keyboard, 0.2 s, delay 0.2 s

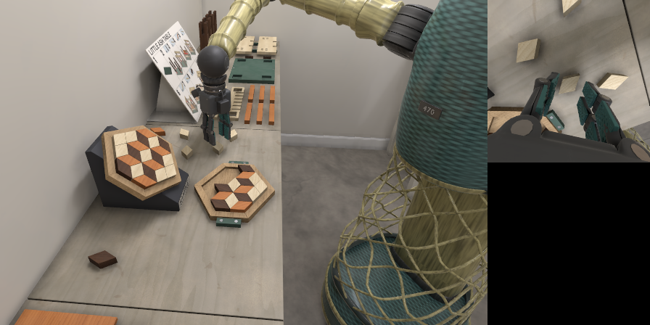R -82 525 883, 0 100 -1, 77 0 64, 45. Base. Camera 584, 0 58 81, 100 0 0

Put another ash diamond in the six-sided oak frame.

> f11
